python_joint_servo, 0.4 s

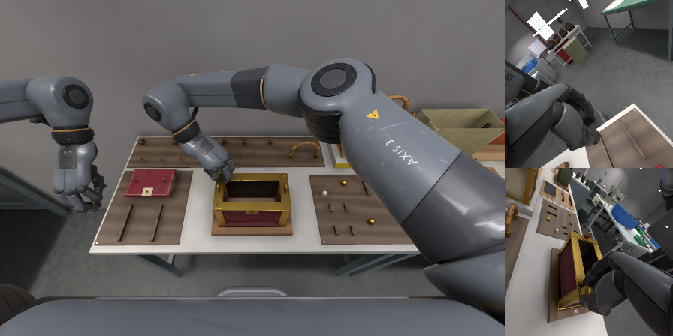R joints 95 4 -98 51 -68 108 8, 441 91 928, 0 0 -100, -58 -81 0, 18, tips 16 29 123, 25 65 125, 6 63 124, -14 43 57. L joints 95 97 -116 105 -66 98 17, 352 371 969, 1 0 -100, 100 0 1, 33, tips 16 -22 124, 26 -71 125, 6 -71 124, -13 -40 67. Torso joints 661. Base. Head 0 55. Camera 123 0 1405, 57 0 -82, 0 -100 0
right.servo_j([1.665, 0.066, -1.703, 0.889, -1.178, 1.887, 0.132])
right.gripper.move(0.018)
right.move_thumb(0.016, 0.029, 0.123)
right.move_index(0.025, 0.065, 0.125)
right.move_middle(0.006, 0.063, 0.124)
right.move_ring(-0.014, 0.043, 0.057)
left.servo_j([1.666, 1.689, -2.033, 1.830, -1.147, 1.705, 0.296])
left.gripper.move(0.033)
left.move_thumb(0.016, -0.022, 0.124)
left.move_index(0.026, -0.071, 0.125)
left.move_middle(0.006, -0.071, 0.124)
left.move_ring(-0.013, -0.040, 0.067)
torso.move(0.661)
base.move(0.000, 0.000, 0.000)
head.move(-0.001, 0.960)

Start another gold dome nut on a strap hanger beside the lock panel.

right.servo_j([1.809, 0.186, -1.768, 1.052, -1.070, 1.876, 0.076])
right.gripper.move(0.037)
right.move_thumb(0.016, 0.021, 0.123)
right.move_index(0.026, 0.074, 0.125)
right.move_middle(0.006, 0.073, 0.124)
right.move_ring(-0.013, 0.040, 0.066)
left.servo_j([1.668, 1.689, -2.032, 1.832, -1.147, 1.706, 0.298])
left.move_index(0.025, -0.071, 0.125)
left.move_ring(-0.013, -0.040, 0.066)
head.move(0.001, 0.960)
